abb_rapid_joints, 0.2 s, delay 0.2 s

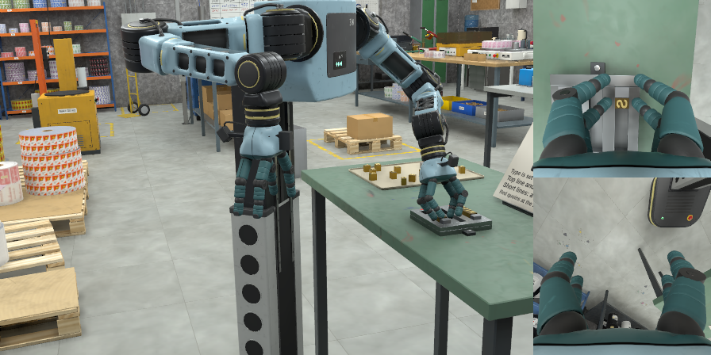R joints 91 147 -103 138 -100 82 82, 151 -482 1070, 0 0 -100, 0 100 0, 112, tips 19 -66 131, 19 66 131, -19 66 131, -19 -66 131. L joints 39 41 -85 116 28 -61 125, 361 37 908, 29 -31 -91, -73 -68 0, 29, tips 19 23 131, 19 -22 131, -19 -22 131, -19 22 131. Torso joints 858. Base. Camera 627 -1361 1369, -46 85 -25, 88 46 -4
T_ROB_R: MoveAbsJ [90.9,146.5,-102.8,137.6,-99.7,82.4,81.8], vmax, fine, tool0;
T_ROB_R: g_MoveTo 111.7;
T_ROB_R: Set_thumb [18.6,-65.9,131.1];
T_ROB_R: Set_index [18.6,65.8,131.2];
T_ROB_R: Set_middle [-18.6,65.7,131.2];
T_ROB_R: Set_ring [-18.6,-65.8,131.2];
T_ROB_L: MoveAbsJ [38.6,40.7,-84.9,116.4,28.0,-60.6,125.3], vmax, fine, tool0;
T_ROB_L: g_MoveTo 28.8;
T_ROB_L: Set_thumb [18.5,22.5,131.0];
T_ROB_L: Set_index [18.6,-22.4,131.1];
T_ROB_L: Set_middle [-18.6,-22.3,130.9];
T_ROB_L: Set_ring [-18.6,21.7,130.7];
Set_torso [857.9];
Set_base [0.0,0.0,0.0];

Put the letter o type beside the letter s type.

T_ROB_R: Set_thumb [18.6,-65.8,131.2];
T_ROB_R: Set_index [18.6,65.7,131.2];
T_ROB_R: Set_ring [-18.6,-65.7,131.2];
T_ROB_L: MoveAbsJ [40.2,42.3,-83.3,120.7,30.5,-63.9,125.2], vmax, fine, tool0;
T_ROB_L: g_MoveTo 28.6;
T_ROB_L: Set_thumb [18.5,22.6,131.0];
T_ROB_L: Set_index [18.6,-22.5,131.0];
T_ROB_L: Set_ring [-18.6,22.1,130.8];
Set_base [-0.1,-0.1,0.0];
